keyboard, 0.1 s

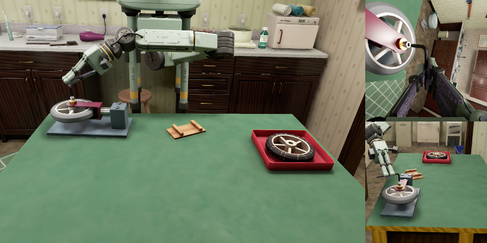R -376 323 858, -74 50 -45, -43 -87 -26, 5. Base. Camera 486, 2 48 88, 100 -4 0

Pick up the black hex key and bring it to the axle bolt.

> a1 f2 x5
